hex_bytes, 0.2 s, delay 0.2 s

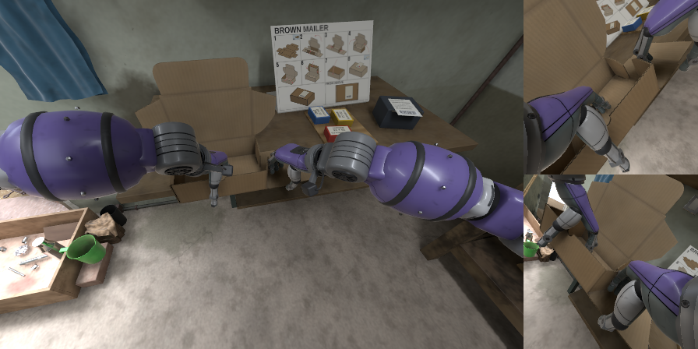R 53 398 352, -13 98 16, -59 -21 78, 49, tips 15 15 124, 21 78 125, 4 80 125, -12 79 121. L -110 405 330, -1 100 -6, -14 -6 -99, 95, tips 15 9 124, 21 -102 126, 4 -101 125, -12 -103 122. Base. Camera 1245, 0 74 67, 100 0 0

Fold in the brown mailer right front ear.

8E08497D58667F57DD7AC8008008008008008008008008008008008008008008008008008000158008008008008008007FF7F1801800800800800800800
